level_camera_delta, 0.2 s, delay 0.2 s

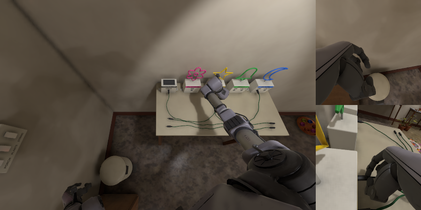R 489 799 483, 11 94 32, 91 3 -40, 0, tips 13 40 106, 21 53 110, 5 45 63, -12 43 56, -28 40 51. L -364 693 -103, 10 89 44, 97 -20 17, 10, tips 15 -29 108, 22 -64 109, 5 -44 74, -11 -40 66, -27 -37 59. Base. Head -34 64. Camera 831, 0 90 43, 100 0 0

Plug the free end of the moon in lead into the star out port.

R497496512501499500501t505513493i499482488m500500500r500500500l500500500 L499499505500500500499t500500500i500500500m500500500r500500500l500500500 B500500500
